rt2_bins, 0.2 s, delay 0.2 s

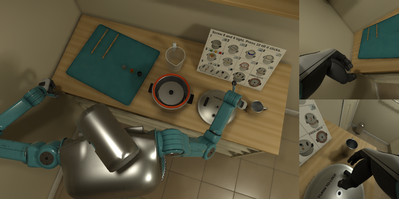R 271 -643 117, 34 13 -93, -43 -86 -28, 66, tips 15 6 125, 21 87 126, 4 88 125. L 410 349 248, 0 0 -100, -99 -17 0, 20, tips 15 -29 124, 21 -64 125, 4 -64 125. Base. Camera -67 -190 1395, 30 2 -95, -9 -99 -5

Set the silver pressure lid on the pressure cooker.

0 118 125 126 138 139 128 78 128 128 128 128 128 128 128 128 128 128 128 128 128 128 128 202 128 128 128 128 128 128 128 128 128 128 128 128
